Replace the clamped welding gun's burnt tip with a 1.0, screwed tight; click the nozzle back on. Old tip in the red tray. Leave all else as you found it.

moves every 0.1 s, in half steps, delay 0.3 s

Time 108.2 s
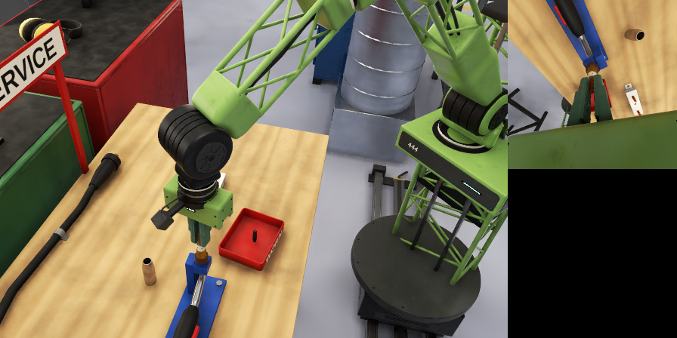C542 R483672384500600500414500551008e562549442

R500500500500502500500
hold
R500500500500500500514
hold
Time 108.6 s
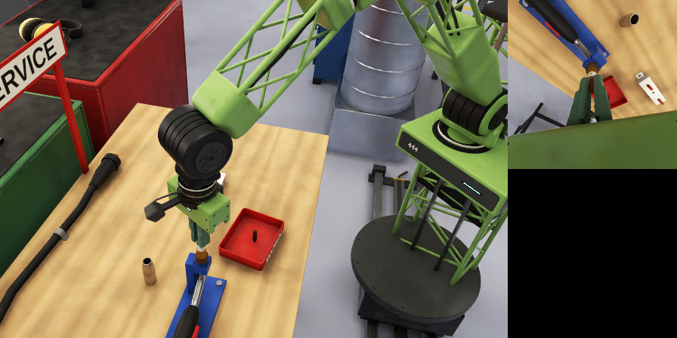C542 R483672384500600500427500569008e562549442

hold
hold
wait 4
R500490500500500500528
R500472500
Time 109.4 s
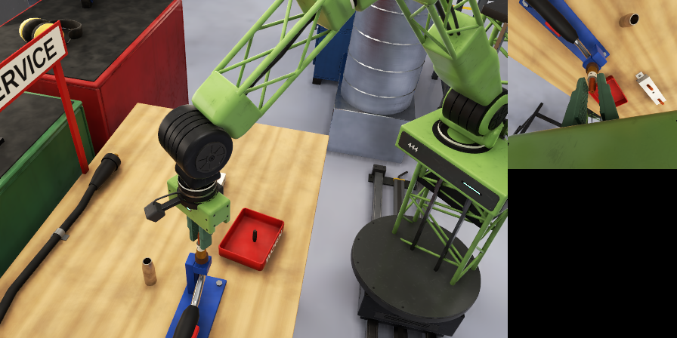C542 R483672384500600500427500569022e562549442

R498450500
R490434502
R476440505500498500500
R457464510500496500500
